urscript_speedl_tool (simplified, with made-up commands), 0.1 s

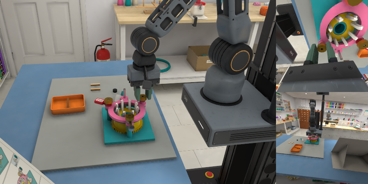R 28 460 747, 1 100 1, -97 1 -26, 27. Base. Camera 573, 1 52 86, 100 -3 0

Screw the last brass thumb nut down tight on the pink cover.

speedl(in_tool([0.000, 0.000, 0.000, 0.02, -0.02, 2.30]), a=5)
rq_move(255)
set_base([0.000, 0.000, 0.00])
